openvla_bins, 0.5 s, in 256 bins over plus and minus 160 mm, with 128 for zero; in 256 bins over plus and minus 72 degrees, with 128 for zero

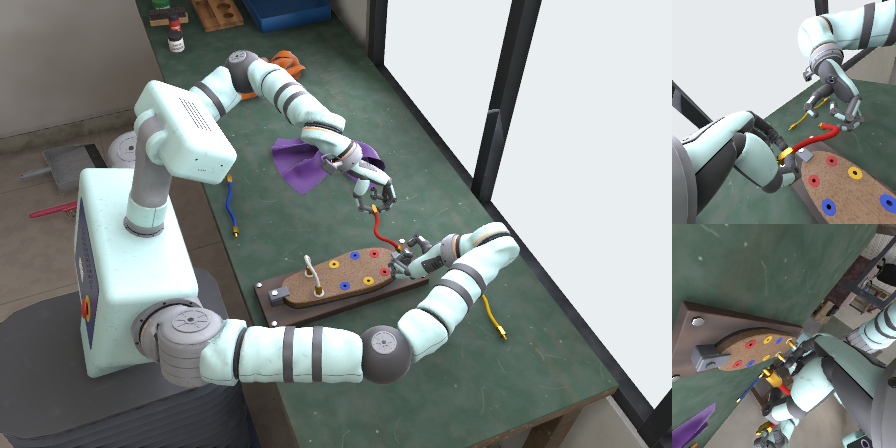R 125 53 1254, -51 -37 77, -69 71 -12, 21, tips 13 16 91, 14 62 92, 5 37 62. L 81 -22 1284, 5 92 38, -99 8 -8, 3, tips 16 -27 92, 15 -47 92, 6 -38 52. Base. Camera 1084, 0 -67 -74

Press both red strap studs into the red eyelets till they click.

124 126 134 128 128 128 35 128 131 128 128 122 128 128 128 128 128 128 128 128 128 128 0 128 128 128 128 128 128 128 128 128 128 128 128
